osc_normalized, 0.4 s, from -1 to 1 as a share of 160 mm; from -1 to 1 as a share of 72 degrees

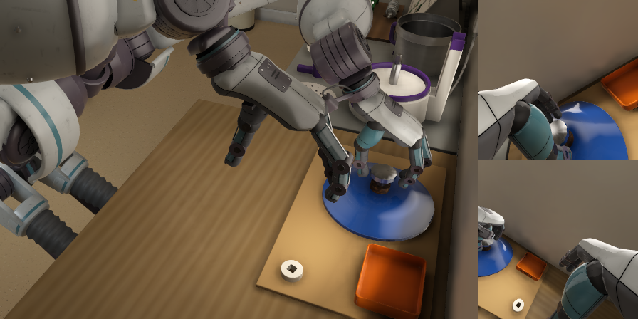R 658 -237 268, 0 0 -100, 100 0 0, 119, tips 21 -14 152, 30 130 154, 6 130 155. L 787 27 86, 0 1 -100, -100 -6 0, 55, tips 22 -20 153, 30 -96 154, 6 -96 154. Base. Camera 785 -699 676, -29 71 -64, 93 38 -1

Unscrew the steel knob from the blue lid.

[0.000, 0.000, 0.000, 0.000, 0.000, 0.000, -1.00, 0.000, 0.000, 0.000, 0.000, 0.000, 0.000, 0.000, 0.000, 0.000, -0.010, 0.004, 0.002, 0.003, -0.004, -0.478, 0.07, 0.000, 0.000, 0.000, 0.000, 0.000, 0.000, 0.000, 0.000, 0.000, 0.000, 0.000, 0.000]
